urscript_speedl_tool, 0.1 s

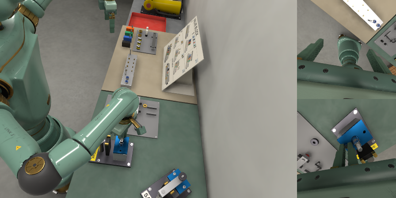R -12 683 366, 0 100 -6, -50 -5 -87, 8. L -127 507 883, 0 100 0, 33 0 -94, 110. Base. Camera 1653, 10 76 64, 99 -13 0

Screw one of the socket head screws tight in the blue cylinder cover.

speedl(in_tool([0.000, 0.001, 0.000, 0.05, 0.03, 2.10]), a=5) # right
rq_move(255) # right
speedl(in_tool([0.000, 0.000, 0.000, 0.00, 0.00, 0.00]), a=5) # left
rq_move(0) # left
set_base([0.000, 0.000, 0.00])
